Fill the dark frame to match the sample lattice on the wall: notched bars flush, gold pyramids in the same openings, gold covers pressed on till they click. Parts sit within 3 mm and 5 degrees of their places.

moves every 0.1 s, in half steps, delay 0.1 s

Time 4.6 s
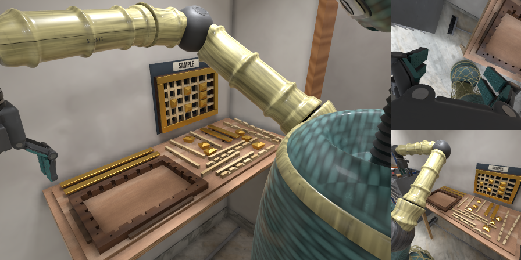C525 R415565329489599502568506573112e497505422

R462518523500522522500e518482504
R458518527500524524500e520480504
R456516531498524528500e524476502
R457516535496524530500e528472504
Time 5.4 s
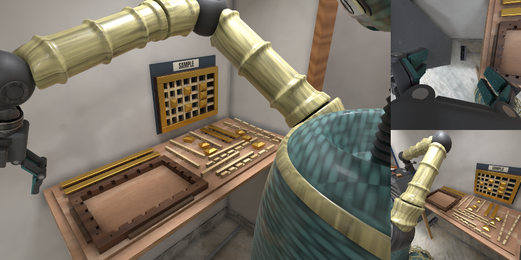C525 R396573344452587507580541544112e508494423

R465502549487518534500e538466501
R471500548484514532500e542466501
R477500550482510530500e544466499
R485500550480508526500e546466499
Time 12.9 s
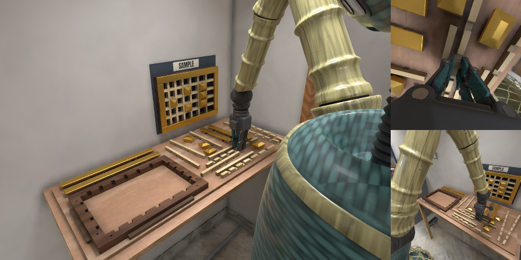C525 R543627480501600500566499425014e560466422

hold
R500498500500500500486
hold
hold
hold
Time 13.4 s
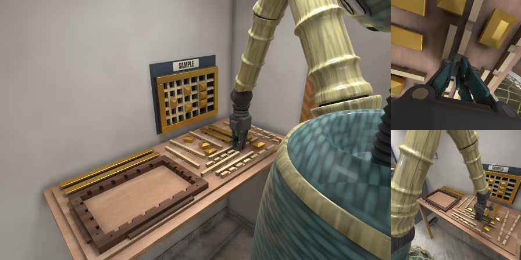C525 R543627480501600500566499425011e561466422

R500494500
R500482500
R498466498
R496452496
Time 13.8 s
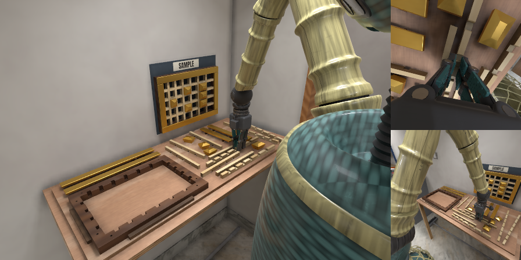C525 R543625480501600500566499425011e561464419

R478448486
R448458471e483480452
R417474455
R399488445
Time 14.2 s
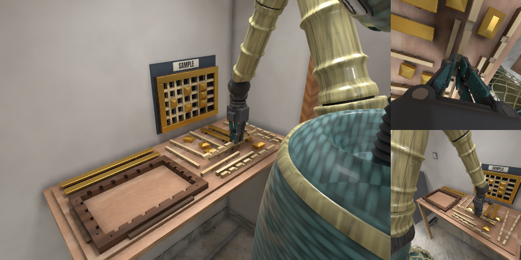C525 R537616477501600500566500425011e560460411

R391496440
R387500438
R389500440
R387500440e445508461
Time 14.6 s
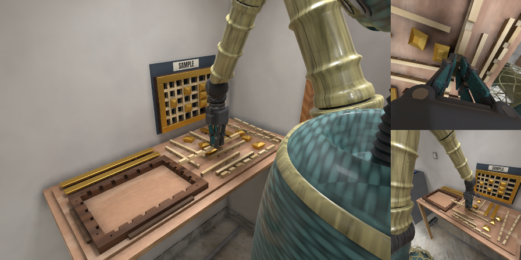C525 R511614463502600500566499425011e540461397

R387500440e447510461
R385500438e443512457
R387500438
R387498440
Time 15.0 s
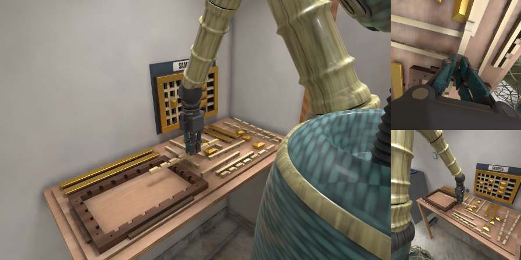C525 R486615450502600500566499425011e527464386

R387500440
R387500440
R389500440
R393498442e466520483
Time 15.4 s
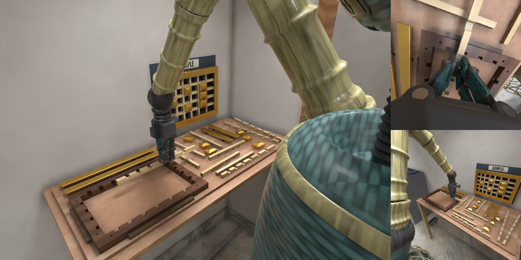C525 R461615436502600500566499425011e513469375

R409502451e482514512
R432508467e488512524
R456514479e488512520
R476516488e488512512
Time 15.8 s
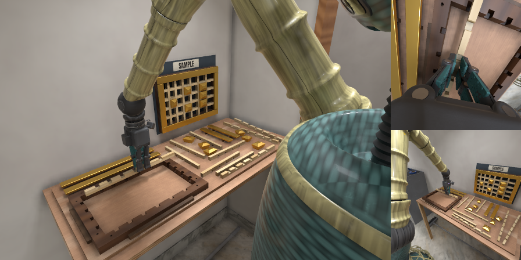C525 R444616427501600500566499425011e509472377

R490516494
R496510498
R500504500
R502500502
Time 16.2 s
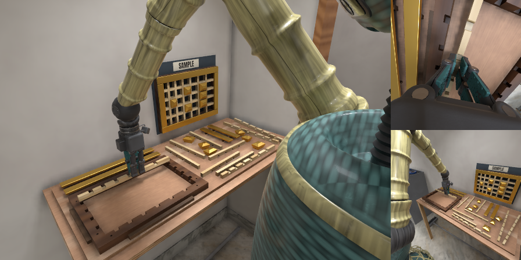C525 R441619426501600500566499425011e508474377

hold
hold
hold
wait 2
R502500498
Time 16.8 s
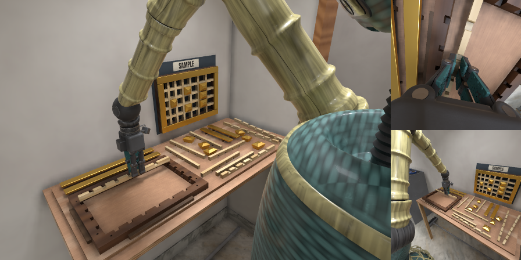C525 R441619426501600500566500425011e508474378

hold
hold
hold
R500506500
R502512500498502498500
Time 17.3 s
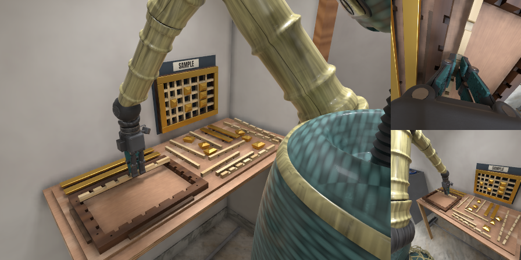C525 R442619426501600500566500425011e508474378

R502512500
R500510500500500500500
R500512500
R500516500
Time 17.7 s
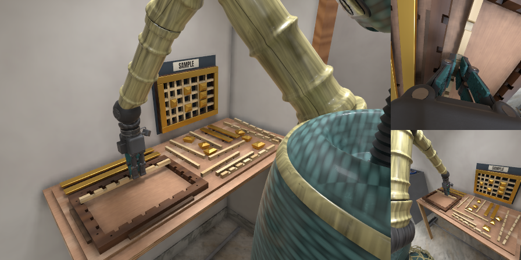C525 R442622426501600499566499425011e506475379

R502522500
R500518500
R500512498
R500508500
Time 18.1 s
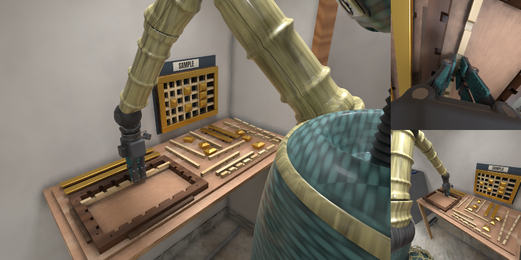C525 R442626426501600499566499425011e505477380

hold
hold
R500502500500500500510
hold
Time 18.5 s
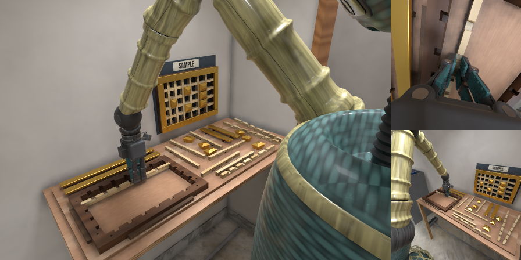C525 R442626426501600500566499425014e504477380

hold
hold
hold
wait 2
R500486500
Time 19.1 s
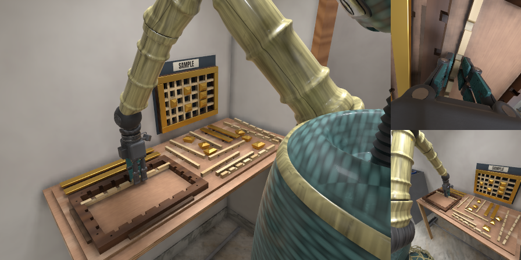C525 R442627426501600500566499425021e504477380

R504472500
R516458504
R534452511500500500505
R566466523
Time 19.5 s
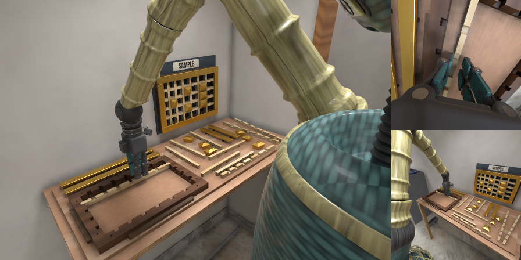C525 R444620427501600500566499425021e508474378

R596484533
R611496538e567466539
R617498542500502500500
R617500542
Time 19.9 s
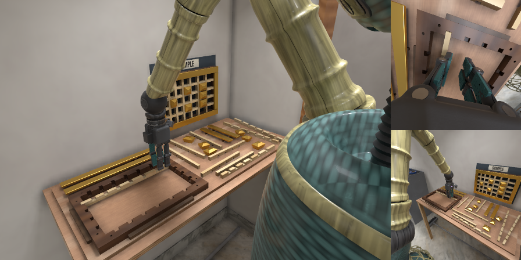C525 R466616434501600499566499425026e521466383

R617500540
R617500540
R621500542
R619500542
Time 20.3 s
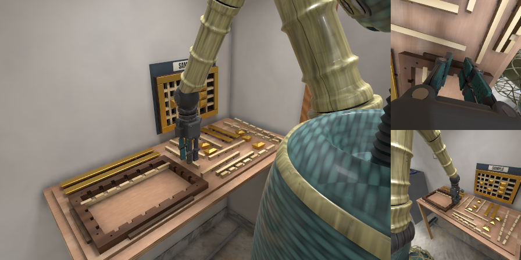C525 R495616444500600499566499424026e540460393

R619498542e570486531
R619498542e572488531
R619500544502502498500e568490527
R617500542
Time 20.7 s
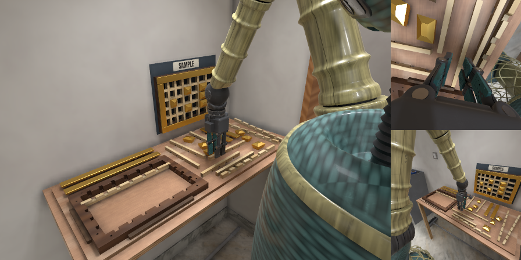C525 R522616454500600499565500424026e557457400

R617500540
R617498542
R617498544
R613500542
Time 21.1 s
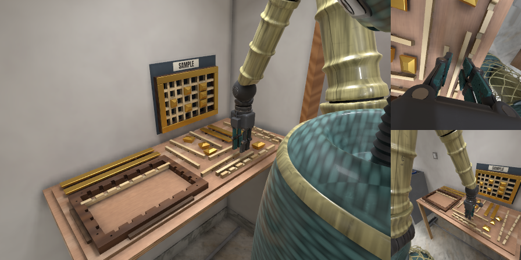C525 R547616462500600499565500424026e574456405

R603502538e562504519
R576514529e542508525
R550526519e514512530
R524526512e496512526
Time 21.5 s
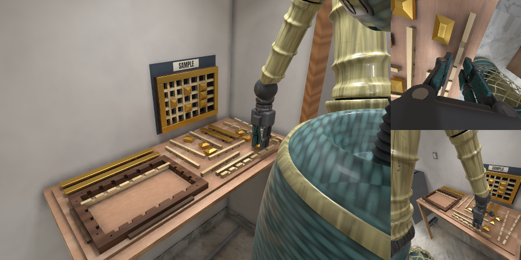C525 R565619468500600499565500424026e585458411

R510520504e490510518
R502512500e488506512
R500506500e492502508
R500502500500502500500e496502504
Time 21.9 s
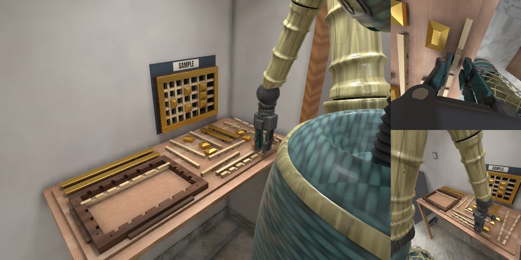C525 R566623469501600500565499424026e584459414

R500500500e498502500
R498498500
hold
hold
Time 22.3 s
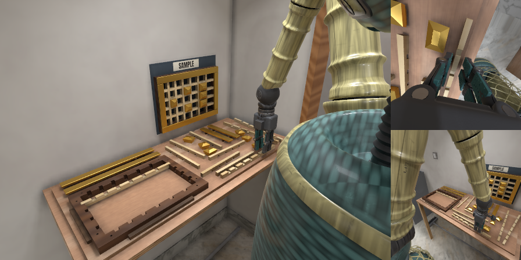C525 R566623469501600500564499423026e584460414

hold
R502508498500498500500
R502516496
R502518496
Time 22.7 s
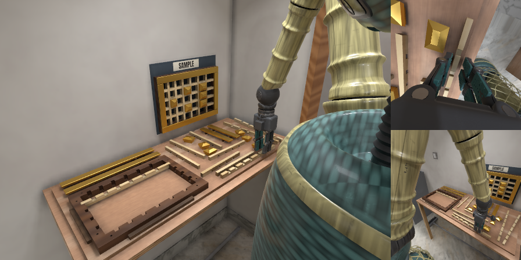C525 R566624469501600500565499424026e584460415

R500514498
R500510498
R500508500
hold
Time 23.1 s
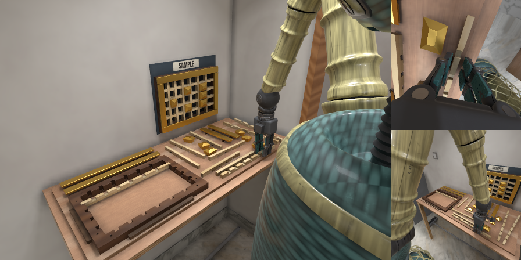C525 R567627468501600500565499424026e583461418

hold
hold
R500500498500500500474
hold
hold
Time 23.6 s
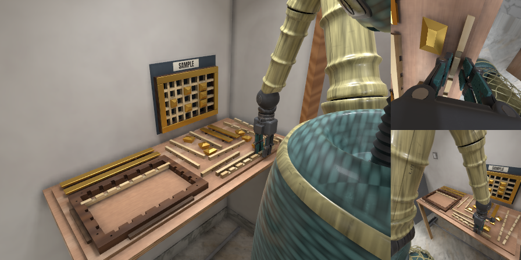C525 R567627469501600499565499424015e582462419

hold
R500496500
R500486500
R500474498
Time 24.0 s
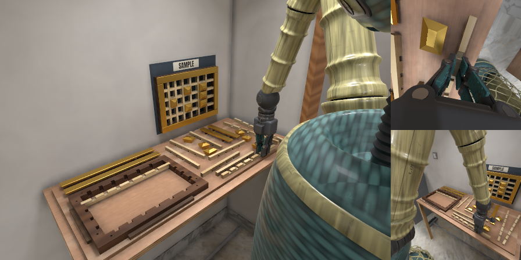C525 R567626469501600499565499424011e583461417

R498458496
R490448494
R460452485
R426464471
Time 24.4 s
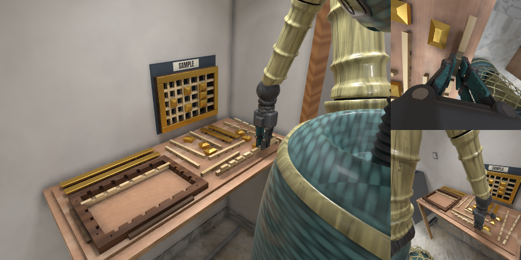C525 R563616467501600500565499424011e582457407

R399482459e447490467
R387494454e442496477
R383500452e436500479
R379502452
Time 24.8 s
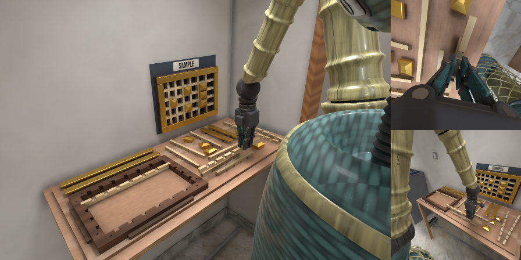C525 R539614458502600500565499424011e567455400

R379500450
R379500450498498502500
R379500452
R377500452e438510475
